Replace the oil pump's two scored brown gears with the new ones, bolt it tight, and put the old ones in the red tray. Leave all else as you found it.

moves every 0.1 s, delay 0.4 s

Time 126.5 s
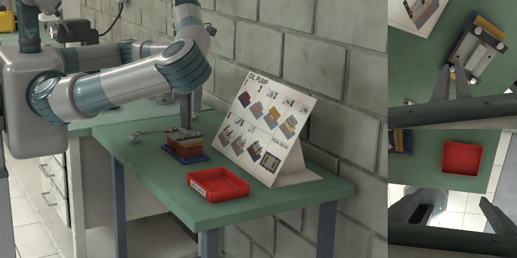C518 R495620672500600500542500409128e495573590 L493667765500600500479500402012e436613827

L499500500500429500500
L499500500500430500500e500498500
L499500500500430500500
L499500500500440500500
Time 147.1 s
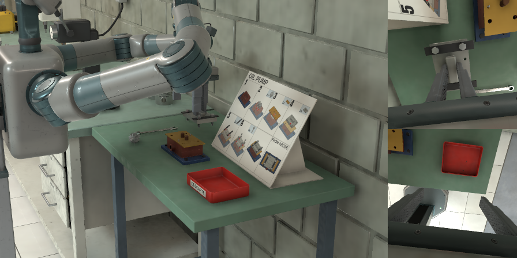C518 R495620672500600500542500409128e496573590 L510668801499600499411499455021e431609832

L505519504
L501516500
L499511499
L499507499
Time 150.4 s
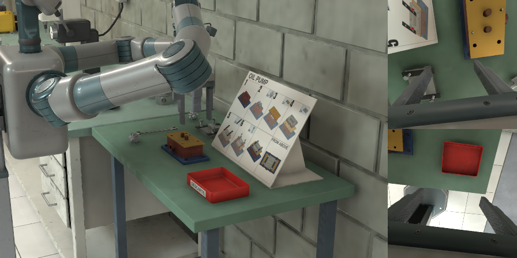C518 R495620672500600500542500409128e496573590 L500666775501600501411501455096e435609828

L490514476
L495517488
L498516496
L498513499
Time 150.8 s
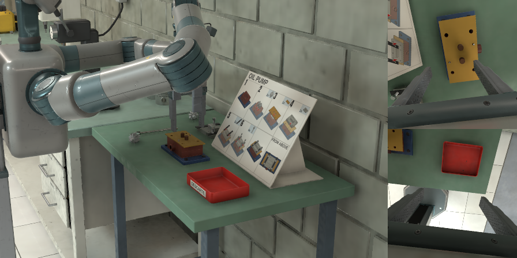C518 R495620672500600500542500409128e496573590 L493667756500600501411501455096e441610821

L498508500
hold
hold
L499501500500500500460
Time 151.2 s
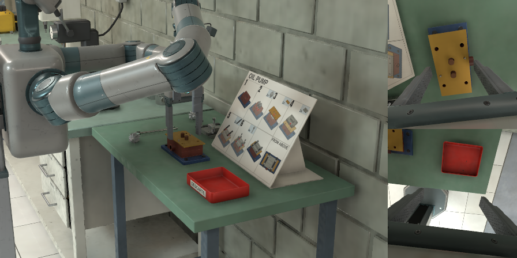C518 R495620672500600500542500409128e496573590 L492672751500600500411500455096e442614819

L499500500500500500460
L499500500500500500460
L498500500500500500490
L498500500500500500490
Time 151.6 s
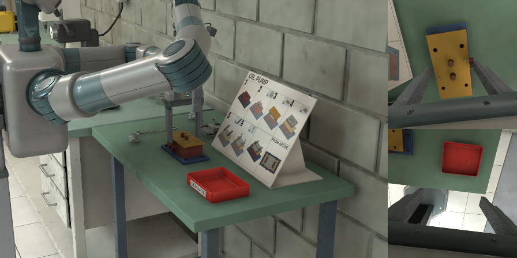C518 R495620672500600500542500409128e496573590 L492673751500600500411500455082e442614820

L498500500500500500490
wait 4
L498496500
L498491500
L498483500
L497476502500501500500
L492471512500506499500
L485480525501513499500
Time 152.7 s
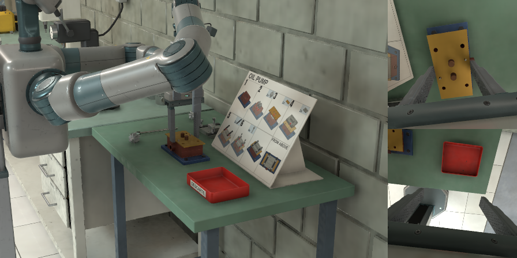C518 R496620672500600500542500409128e496573590 L492673751500600500411500455080e442614820

L479491542500520500500
L474496554500526501500
L470498561500529500500
L468498563500531500500e448498545
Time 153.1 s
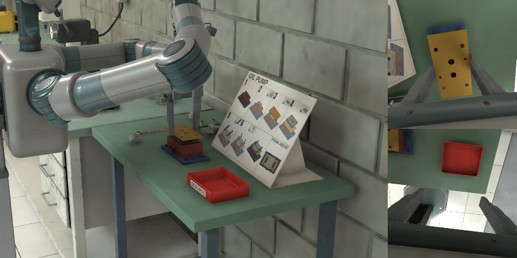C518 R495620671500600500542500409128e496573590 L490666754501600501408501461080e440610822

L468499563500531500500
L468499562500531500500
L468500562500530500500
L468500562500530500500
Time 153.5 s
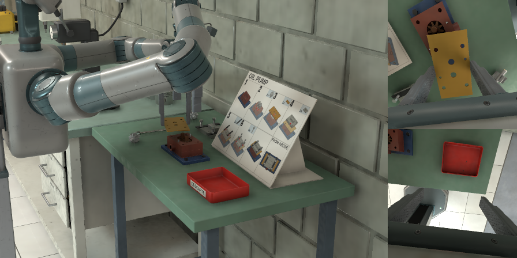C518 R495620672500600500542500409128e496573590 L479665776501600500400501497080e425611837

L468501562501531500500
L468502562501531500500e444499522
L470509560501531500500e445500519
L471517557500531500500
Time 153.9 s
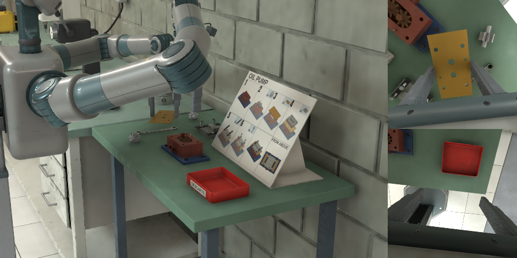C518 R495620672500600500542500409128e496574590 L469665797501600499405501532080e405611849

L472528553500531500500
L474535551500531500500
L475540548501530500500
L477541544501528500500
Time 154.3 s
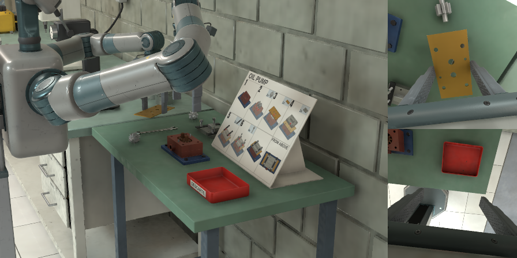C518 R495620672500600500542500409128e496573590 L460667815501600500421501561080e386612856

L483534531501520500500
L490524516
L497514505
L499507500
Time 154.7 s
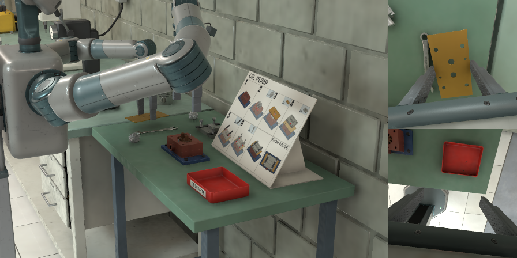C518 R495620672500600500542500409128e496573590 L450682834500600499450501587080e370617858

L500503499
hold
hold
L499502499500500500516
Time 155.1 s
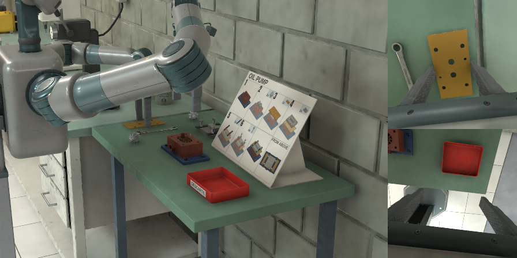C518 R495620672500600500542500409128e496573590 L449687836500600500455500589080e367619859

hold
hold
hold
hold
hold
